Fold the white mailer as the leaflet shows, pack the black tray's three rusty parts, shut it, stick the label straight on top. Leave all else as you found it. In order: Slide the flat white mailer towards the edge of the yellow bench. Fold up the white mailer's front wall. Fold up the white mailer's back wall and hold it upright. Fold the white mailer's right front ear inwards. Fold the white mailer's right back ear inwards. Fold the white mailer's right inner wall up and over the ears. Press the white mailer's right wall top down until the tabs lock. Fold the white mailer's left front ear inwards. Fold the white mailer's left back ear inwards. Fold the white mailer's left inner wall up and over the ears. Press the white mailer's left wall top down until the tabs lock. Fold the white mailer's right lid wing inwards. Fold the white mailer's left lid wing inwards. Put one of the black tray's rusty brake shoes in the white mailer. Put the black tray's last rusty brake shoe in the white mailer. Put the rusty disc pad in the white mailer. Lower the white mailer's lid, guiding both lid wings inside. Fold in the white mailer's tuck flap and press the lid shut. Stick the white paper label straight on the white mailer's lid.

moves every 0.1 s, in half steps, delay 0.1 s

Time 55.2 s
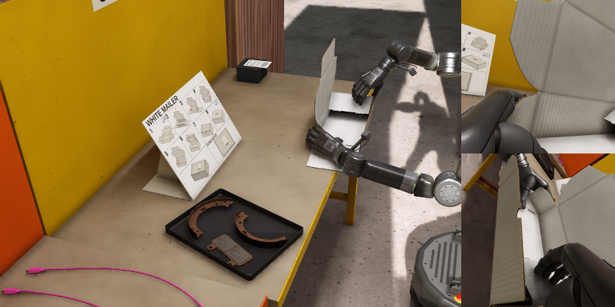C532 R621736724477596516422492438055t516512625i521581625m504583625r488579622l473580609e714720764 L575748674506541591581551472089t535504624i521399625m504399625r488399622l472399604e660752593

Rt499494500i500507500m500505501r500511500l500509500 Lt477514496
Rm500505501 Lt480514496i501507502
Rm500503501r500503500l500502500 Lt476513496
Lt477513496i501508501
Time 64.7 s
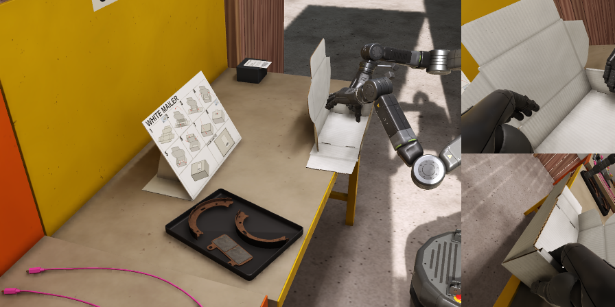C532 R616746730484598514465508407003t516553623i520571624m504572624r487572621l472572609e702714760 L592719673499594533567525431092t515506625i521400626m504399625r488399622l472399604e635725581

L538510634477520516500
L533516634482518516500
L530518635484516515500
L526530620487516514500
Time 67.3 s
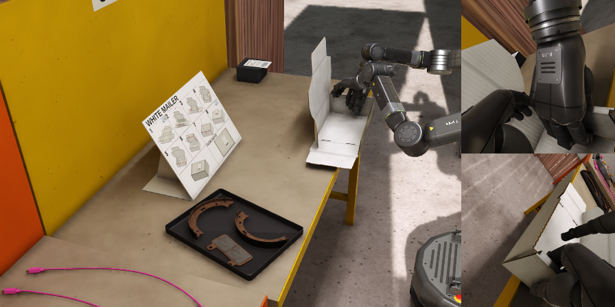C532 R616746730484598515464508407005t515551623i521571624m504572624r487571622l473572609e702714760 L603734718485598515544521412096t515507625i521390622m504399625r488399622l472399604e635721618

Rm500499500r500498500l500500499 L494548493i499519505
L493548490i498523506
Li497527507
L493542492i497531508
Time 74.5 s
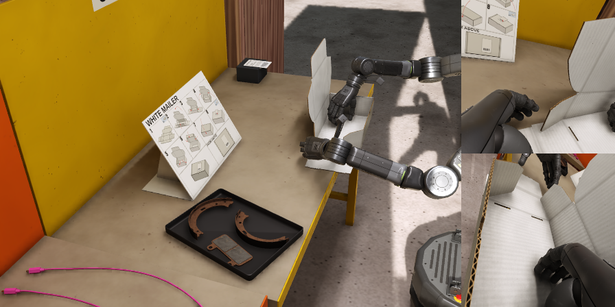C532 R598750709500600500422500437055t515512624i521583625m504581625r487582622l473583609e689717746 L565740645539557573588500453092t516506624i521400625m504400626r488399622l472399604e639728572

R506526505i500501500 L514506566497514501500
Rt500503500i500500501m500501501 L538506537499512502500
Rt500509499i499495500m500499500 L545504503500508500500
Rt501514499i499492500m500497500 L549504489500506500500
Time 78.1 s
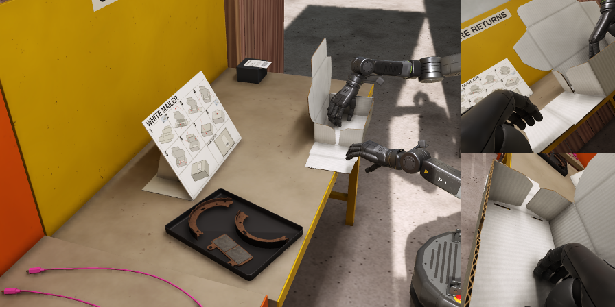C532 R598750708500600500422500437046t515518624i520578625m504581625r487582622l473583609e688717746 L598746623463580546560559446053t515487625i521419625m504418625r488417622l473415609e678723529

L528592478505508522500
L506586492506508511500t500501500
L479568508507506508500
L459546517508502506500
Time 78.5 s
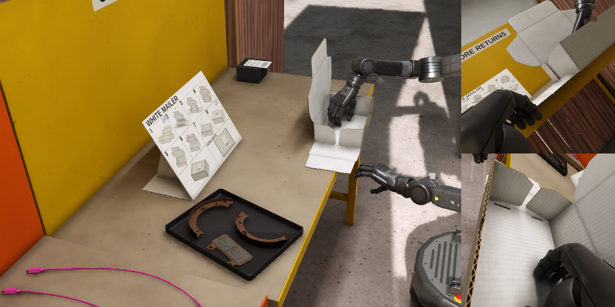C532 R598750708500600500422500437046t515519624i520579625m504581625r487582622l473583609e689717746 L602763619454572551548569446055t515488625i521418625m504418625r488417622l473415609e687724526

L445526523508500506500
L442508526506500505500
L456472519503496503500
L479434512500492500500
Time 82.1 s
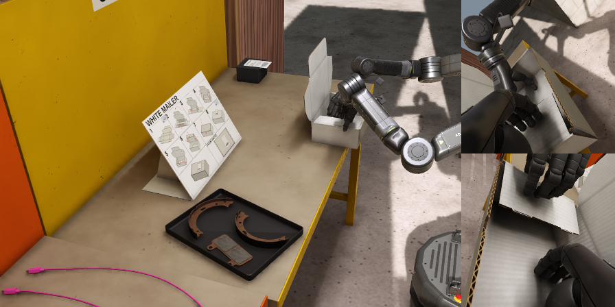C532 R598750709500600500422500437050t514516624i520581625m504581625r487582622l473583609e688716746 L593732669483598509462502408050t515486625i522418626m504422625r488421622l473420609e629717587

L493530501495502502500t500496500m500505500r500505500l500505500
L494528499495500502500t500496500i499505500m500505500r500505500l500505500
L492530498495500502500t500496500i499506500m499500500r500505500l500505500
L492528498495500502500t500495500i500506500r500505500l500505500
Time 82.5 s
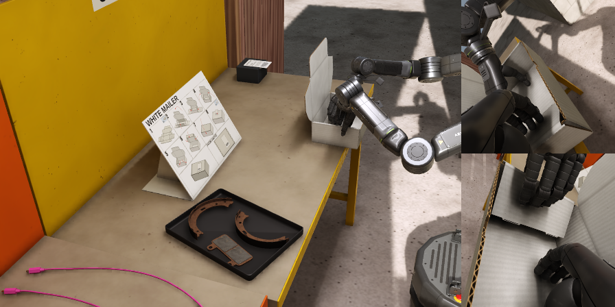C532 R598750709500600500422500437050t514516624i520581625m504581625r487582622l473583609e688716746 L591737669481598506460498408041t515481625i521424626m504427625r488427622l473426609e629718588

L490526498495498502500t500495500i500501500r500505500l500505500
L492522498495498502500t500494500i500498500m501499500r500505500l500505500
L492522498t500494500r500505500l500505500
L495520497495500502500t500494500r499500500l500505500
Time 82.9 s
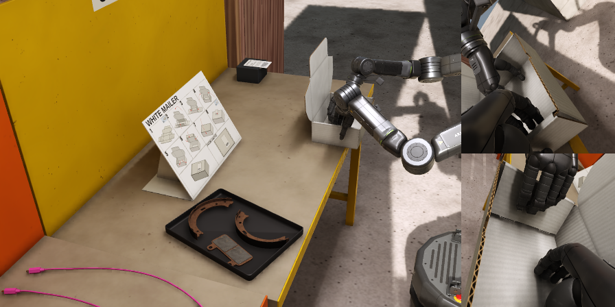C532 R598750709500600500422500437050t514516624i520581625m504581625r487582622l473583609e688716746 L590742668480598503460495408034t515475625i521426626m504425625r488434622l473433609e630718589

L495518496t500494500r500498500l500505500
L498514495495500502500t500495500l500505500
L498512495495498502500t500495500l500505500
L499512497t500494499r500499501l500505500
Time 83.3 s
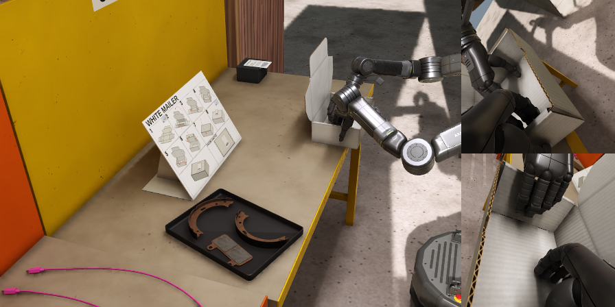C532 R598750709500600500422500437050t514516624i520581625m504581625r487582622l473583609e688716746 L589744668478598501460492409028t515468625i521425626m504425625r488433621l473439609e630719589

L499510497496498500500t500496499i500503500m500501500r500498501l500494500
L501514494t502481493i500511498m500505499r500501500l500489500
L501516494496500498500t504468484i499518495m500509497
L503514495496500498500t506463479i499523493m500510497r500506499
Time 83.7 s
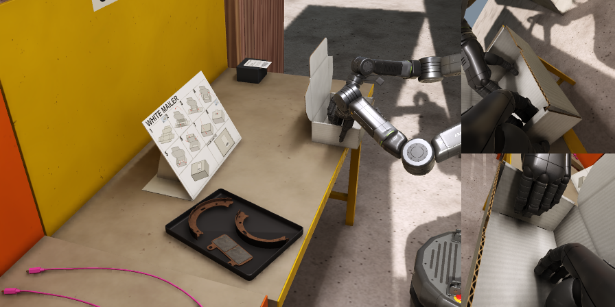C532 R598750709500600500422500437050t514516624i520581625m504581625r487582622l473583609e688716746 L589745667477597500460490409022t515464624i521427625m504427625r487431621l473432610e630719589

L502512496t506465480
Lt506465481r501506499l500502500
L501512498494498499500
hold
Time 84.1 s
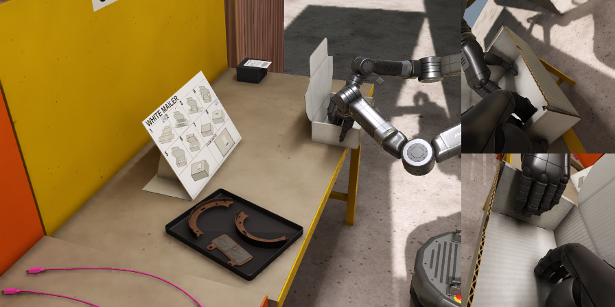C532 R598750709500600500422500437050t514516624i520581625m504581625r487582622l473583609e688716746 L589745667477597500460490409020t514462623i520427625m504428624r487431621l473430610e630719588

Ll500499500
L502512496494500499500
L502512496499500497500
L499512493510500493500
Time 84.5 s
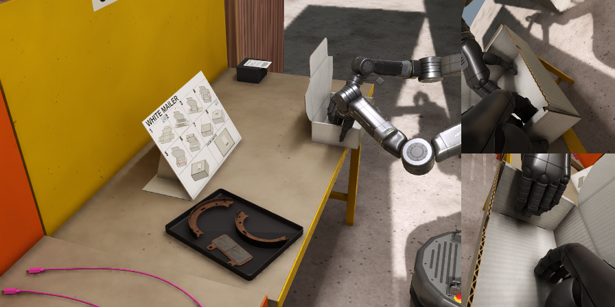C532 R598750709500600500422500437050t514516624i520581625m504581625r487582622l473583609e688716746 L589745667477597498460489409020t515463623i520427625m504428624r488431621l473430610e630719589

L498510490521498488500
L499508488526498486500
L498508490529498485500
L499504493529500485500t506469483m500509497r501508498l500501500
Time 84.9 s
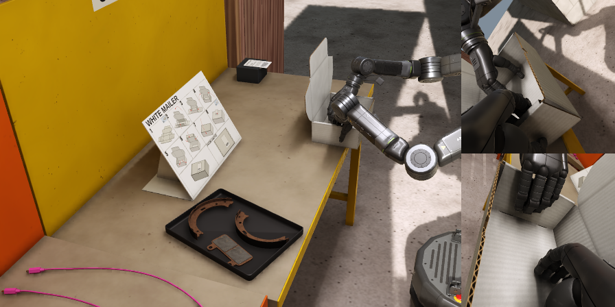C532 R598750709500600500422500437050t514516624i520581625m504581625r487582622l473583609e688716746 L588746666483598513460506408014t514458622i521429625m504429624r487430621l473430610e632722586

L500502496528500487500t506473485r501509498
L503500499526500488500t506474486i500518494m500508497l500503499
L504496500523500489500r500508498
L504496502522500490500m500506499r500509497
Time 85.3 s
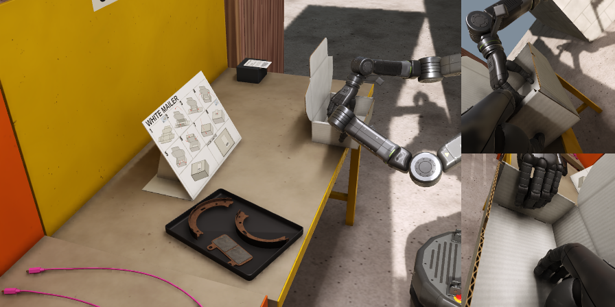C532 R598750709500600500422500437050t514515624i520580625m504581625r487582622l473583609e688716746 L588746665492595530461525411004t513454620i521436624m504434623r488433621l473430609e635726583

L503496499520500489500t507475486i499514495m500505499l500503500
L503496499519500493500t508473486i499513496m500504499
L501496498513500495500t508472485i499512496
L502496501507500499500
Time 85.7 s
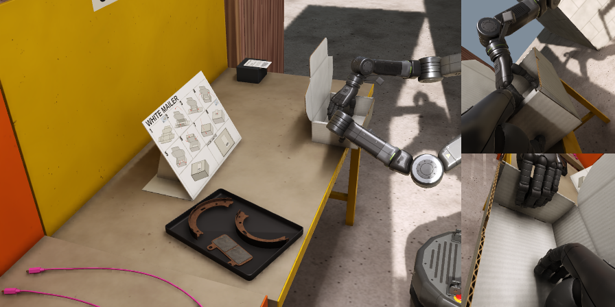C532 R598750709500600500422500437050t515516624i521581625m504581625r487582622l473583609e688716746 L588746665495593536462532413005t513456621i521437623m504436623r488435621l473429609e636728582

L503496503499500502500
L504496506489500504500
L505498509481500509500
L508500512472500513500t508474486i500513496l499503500
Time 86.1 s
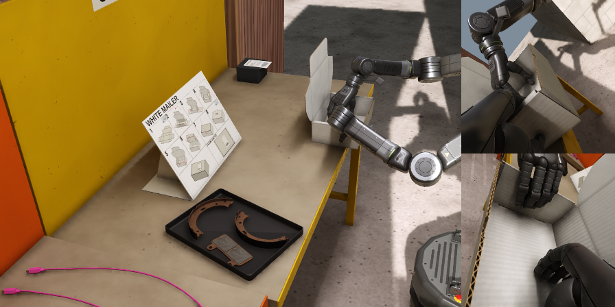C532 R598750709500600500422500437050t514515624i520580625m504581625r487582622l473583609e688716746 L588746665491596528461522411004t514454621i520436623m504435624r487434621l473430609e635726583

L509502513467500515500r501508497
L509506515465498515500l500501500
L509508513468498512500r500507498l500499500
L508510510481500509500
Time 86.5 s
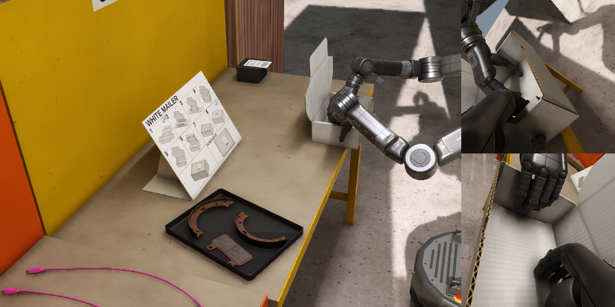C532 R598750709500600500422500437050t514515624i520580625m504581625r487582622l473583609e688716746 L588746666481598506460498408004t514455622i521437623m504436623r488437620l472433609e632721586

Lm500502499r500505499
L506510507498500499500t507472484r500503499l500501500
Lr500502500
R507524503i501501500
R507500503t501495501i501504501m500504501r500503500l500503500 L505508504i500511496
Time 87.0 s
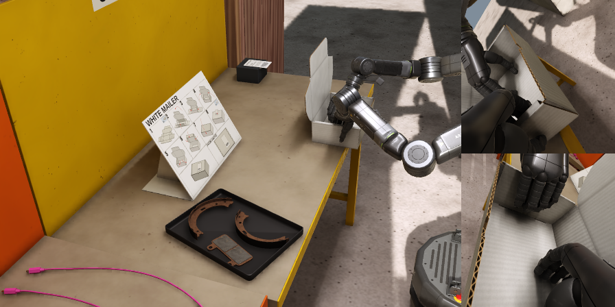C532 R598750709500600500422500437050t514515624i520580625m504581625r487582622l473583609e688716746 L588746666478598501461492408004t514456622i521438623m504436623r487437620l472433609e630720588

R508470502t501486501i501511501m500512501r500511501l500509499 L505506504r501501499l500499500
R506426492501502498500t501481500i501515500m500517500r500515500l500512497 L505504504
R502386481499506502500t500484499i500515499m500514499r500514499l500512496 L505504503t507473485r500503499
R494382460500514504500 Lt506472485i499514496m500504499r500506498l500502500
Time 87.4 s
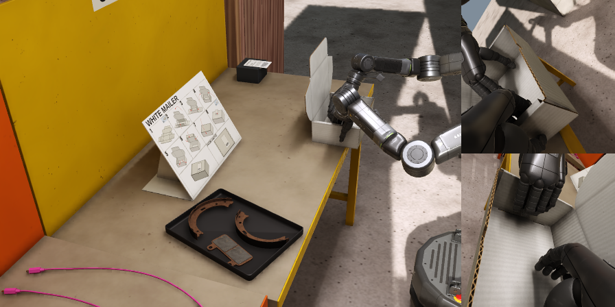C532 R599745708501600501422501437074t515502625i521591626m504592626r487593622l472593608e688714747 L588746666479598501460492409004t515455622i521437623m504436623r488436620l472432609e630720588

R483396442498520508500m500503500
R465430418499530513500t500499500e461468465 Li499515495m501505499
R452468403500538520500 Lt507472485i500516495l500502500
R449508404499538522500 Lr501506498
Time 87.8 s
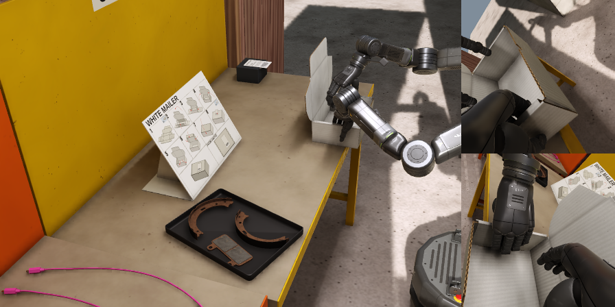C532 R595725698496600500414497449092t515493624i521600625m504600625r487600621l473598605e681705743 L588746666479598501460492409004t515455622i520436624m504436623r487437620l472434609e630720588

R457534416497532521500 Lt507471484m500506498l500502500
R473536448499520513500
R490518478499508506500
hold
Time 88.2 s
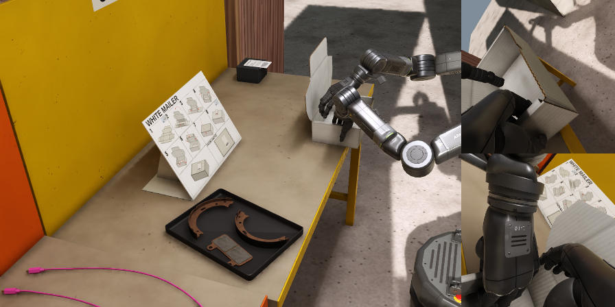C532 R585729681484599502406486468092t515493624i521600625m504600625r487600621l473599605e676709733 L588745666479598501460492409004t515455622i522436624m504436623r488437620l473436609e630720588

hold
hold
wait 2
R505498503
hold
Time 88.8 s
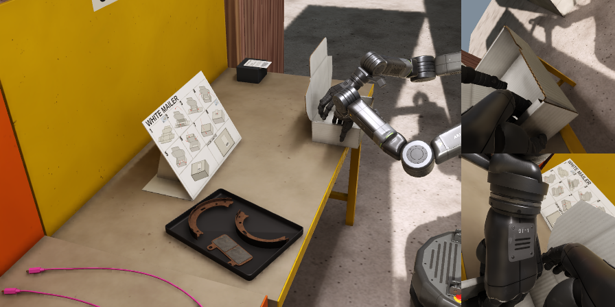C532 R585729681483599502406484469092t515493624i521600625m504600625r487600621l473599605e676709732 L588745666479598501460492409004t515455622i522436624m504436623r488437620l473436609e630720588

hold
hold
R504504502 Lt505474487i499515495m500505498l500499500
R505512504500498500500 Lt505480491i499512497m500503499
R506522505 Lt504484493i499510497m500502499r500505498
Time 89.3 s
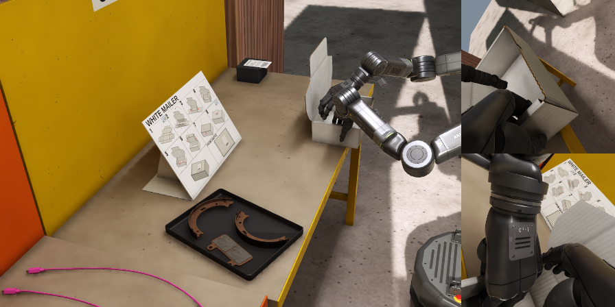C532 R586729681483599502406484469092t515493624i521600625m504600625r487600621l473599605e676709733 L588745666479598501460492409004t515455622i522436624m504436623r488437620l473436609e630720588

R506526505 Lt504486494i499508498m500501500
R505528504 Lt504488495i499507498r500504499
R505532504 Lt504489496i500506499m500501500
R505538504 Li500505499
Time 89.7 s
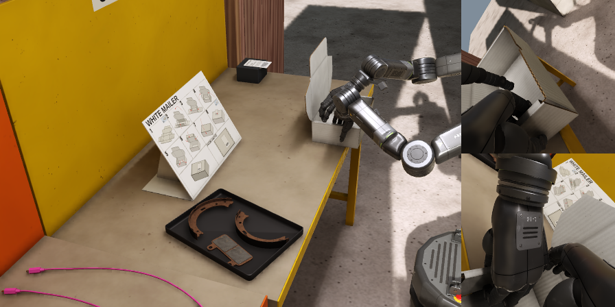C532 R586733681482598501407483468093t515493624i521602625m504600625r487600621l473599605e678712734 L589745666479598501460492409005t515456623i521436624m504435624r488437620l473435609e630720588

R504544506i501496501 Lt504489496i500506499l500501500
R503546508i501492503
R503546508i500488504 Li500505499
R502546510i499483505 Li500504499
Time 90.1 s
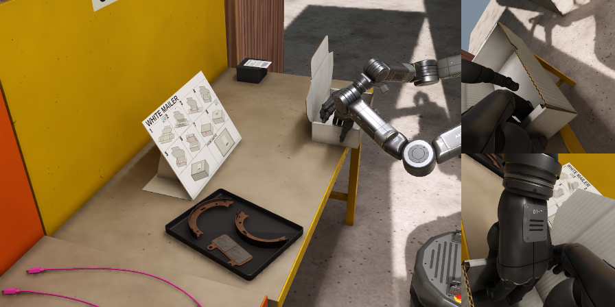C532 R587735681478598499408479468096t515493624i522612622m504600625r487600621l473599605e680715735 L589745666478598500461492408006t514457624i521437625m504436624r488438620l473436609e630720588

R502544510i498478506
Ri497475507
Ri497472507 Lr500501500
Ri497469508
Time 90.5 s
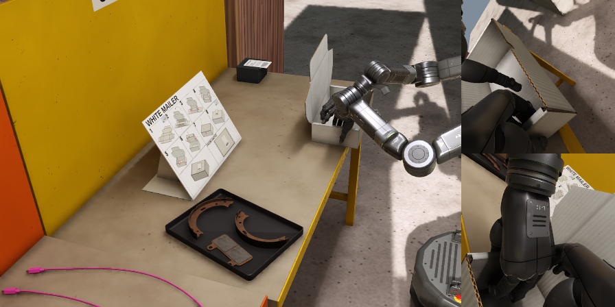C532 R587736681476597498408477467096t515494624i523614620m504600625r487600621l473599605e681717735 L589746666478598500461491408006t514458624i521437625m504436624r488439620l473436609e630720588

Ri497466507
Ri498464507 Lr500502499
R498532508i499463506
R496512505i499462506
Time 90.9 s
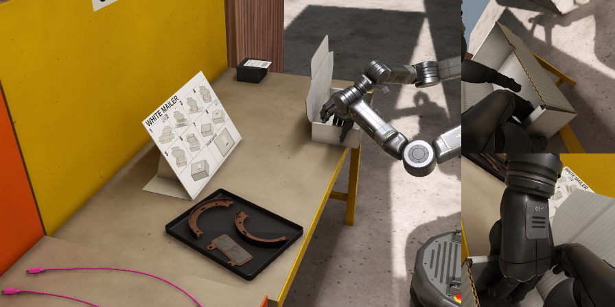C532 R587736681475597498409476467096t515494624i520611622m504600625r487600621l473599605e681717736 L589745666478598500461491408006t514458624i521437625m504436624r488438620l473436609e630720588

R495498502i500462505 Lm500501500
R497492501i501466503 Lt504489496i500505498
R503488503i502470501
R506486505i502477500e488472497 Lm500502499
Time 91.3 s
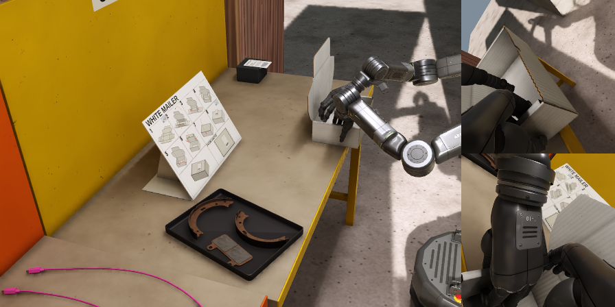C532 R585732681479598499407480468088t515493624i519593627m504600625r487600621l473599605e679713734 L589746666479598501460492409005t515456623i521436625m504436624r487437620l473436609e630720588

R504464502i501516499
R504454502i501524499
R504460502i501523498
Ri500512498
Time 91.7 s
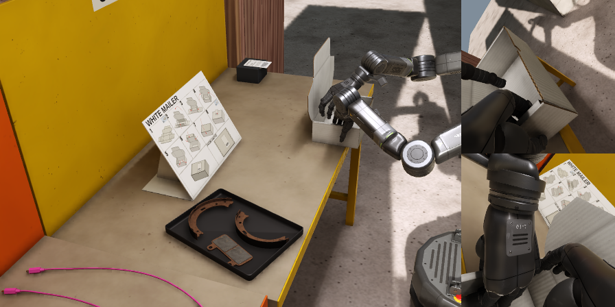C532 R586728682483599501406484468086t515493624i521588627m504600625r487600621l473599605e677709734 L589746666478598501460492409005t515456623i521436624m504436624r487437620l473436609e630720588

R502492501
hold
Lm500503499
hold
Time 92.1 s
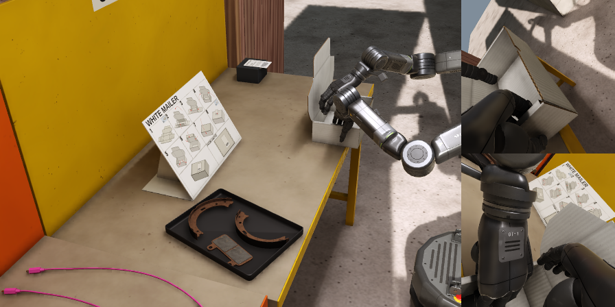C532 R586725682483599502406485468092t515493624i521600625m504600625r487600621l473599605e676707734 L589746666479598501460492409005t515456623i521436624m504436624r487437620l473436609e630720588

B503505500
B508513500
B513524500
B518533500
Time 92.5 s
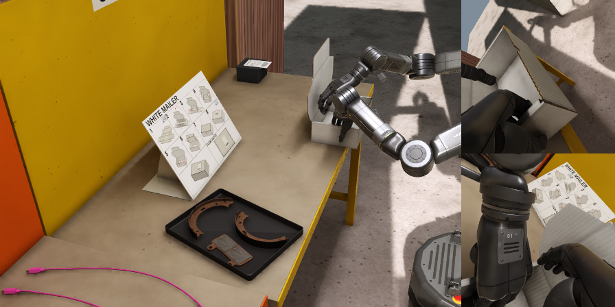C532 R584724681483598501407484468092t515493624i521600625m504600625r487600621l473599605e674707732 L587745665478598500460491409005t515456623i521435624m504435624r487437620l473436609e628720586

B523541500
Lt502491497i499507499 B527548500
B530554500
B532557500
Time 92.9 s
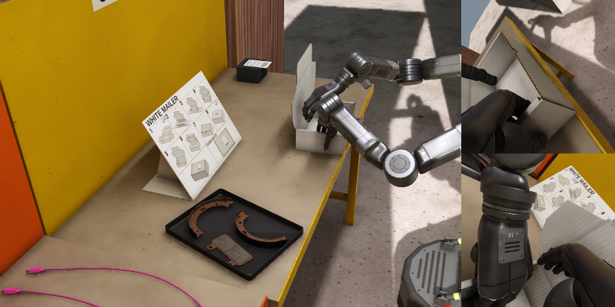C532 R567725667483599501406484468092t515493624i521600625m504600625r487600621l473599605e659707721 L570746652479598500460492409005t515455623i521435625m504436624r487437620l473436609e614720575

B533558500
B534559500
B533559500
B531556500
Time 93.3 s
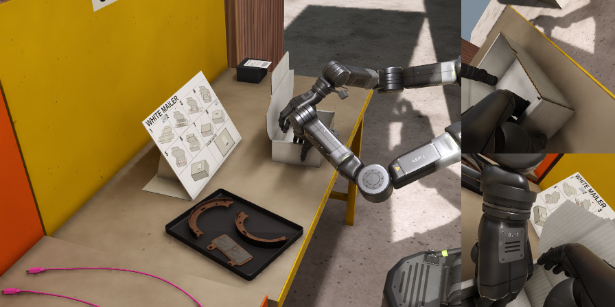C532 R544725650483599502406485468092t515493624i521600625m504600625r487600621l473599605e637707703 L547745634479598501460492409005t515455623i520435625m504436624r487438620l473436609e591720557

Li500508498m500504499 B529551500
B526546500
B522538500
B517530500
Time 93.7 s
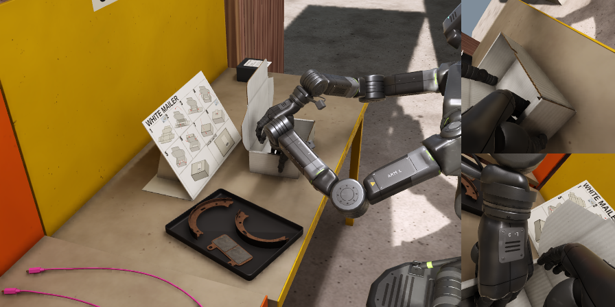C532 R525725634483599502406485468092t515493624i521600625m504600625r487600621l473599605e617707688 L527746619479598501460492409005t515455623i521435625m504436624r487438620l473436609e571720541

B512521501
B506511500
hold
Lt501491497m500505498
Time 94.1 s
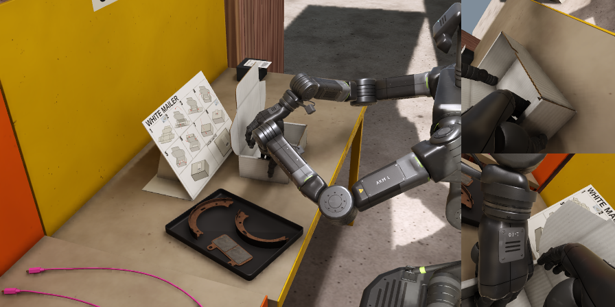C532 R518725629483599502406485468092t515493624i521600625m504600625r487600621l473599605e608707681 L520746613479598501460492409005t515455623i521435625m504436624r487438620l473436609e562720535

hold
hold
Lt502488496m500503498r500501500
hold
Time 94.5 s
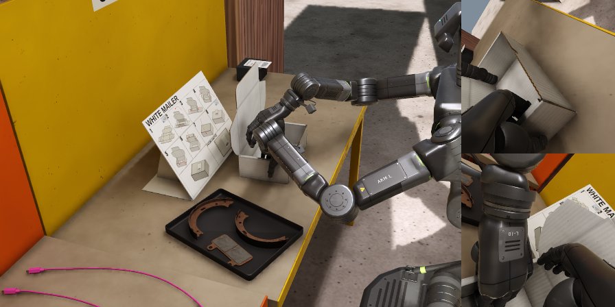C532 R518725629483599502406485468092t515493624i521600625m504600625r487600621l473599605e608707681 L521746613479598501460492409005t515456624i521436625m504437624r487438620l473436609e562720535

hold
R530492520497500497500t500504500i500497500m500497500r500496500l500497501 L508496493500502500500
R558484542494498493500t500509500i500491500m500491500r500491500l500492503 L513496482500506500500
R575480557493498490500t500512500i500488500m500488500r500487500l500489503 L518496475500508500500
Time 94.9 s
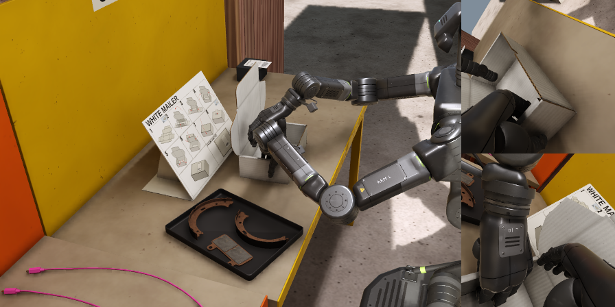C532 R521724631485599501406486468087t515496624i521598625m504598625r487598621l473595607e609707682 L521745612479598501459492409005t515456624i521435625m504436623r487438621l473436609e562720534

R573480551493496490500t500512500i500488500m500488500r500487500l499494501 L518496475500508500500i500509497m500505498r500503499
R549486533494498493500t500502500i500499500m500499500r500495500l499500500
R520494514t500506500i500497500m500498500r500496500l499500499 L505496494
Rt500502500m500497500l499505499
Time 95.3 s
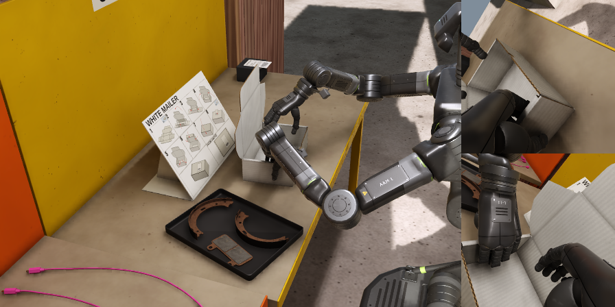C532 R533721640489599496406489467066t515507624i521587625m504588625r487585621l473584611e617709693 L524745609479598502456492411005t516455624i521435625m504437623r487439620l473436609e563720530

Rt500504500i500495500m500495500r500497500l499502499
Rt500503500i500496500m500495500l499502498
Rt500507500m500499500l499499499
Rt500501500m500498500l499505498
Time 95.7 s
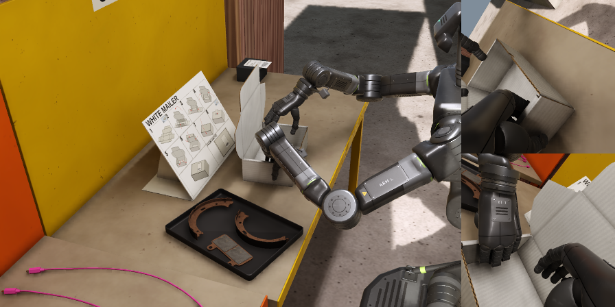C532 R533722639490599496406489467056t515512624i521582625m504583625r487582621l473583611e617709693 L524745609479598502456492411005t516456624i521435625m504437623r487439620l473436609e563720530

R504496502l499502498 L504496500t499490496
Rt500498500l499502499
Rl499501499
Rl500500499
